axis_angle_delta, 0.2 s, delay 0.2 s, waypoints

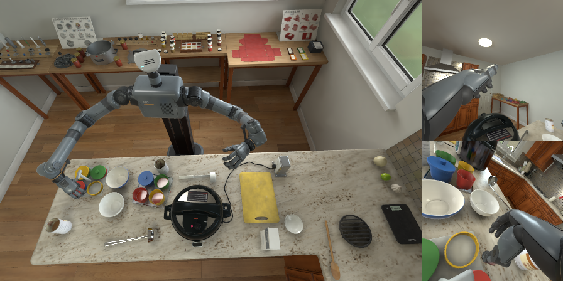R 592 -462 120, -4 0 -100, 68 74 -2, 44, tips 17 16 123, 26 77 125, 6 77 125, -15 77 121. L 506 400 441, 31 -86 -41, -75 5 -66, 0, tips 67 -95 80, 27 -81 105, 6 -85 111, -16 -79 106. Base. Camera 899 373 1272, -51 -4 -86, -4 100 -1

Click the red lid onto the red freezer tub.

right position: -3.4 -8.2 -2.0; rotation: -0.01 -0.12 0.99 16.2; thumb: 0.0 0.0 0.0; index: 0.0 0.0 0.0; middle: 0.0 0.0 0.0; ring: 0.0 0.0 0.0
left position: -0.1 0.0 -0.1; rotation: -0.52 0.22 -0.83 0.4; index: 0.0 0.0 -0.1; middle: 0.0 0.0 -0.1; ring: 0.0 0.1 0.0
base: 0.0 0.0 0.0
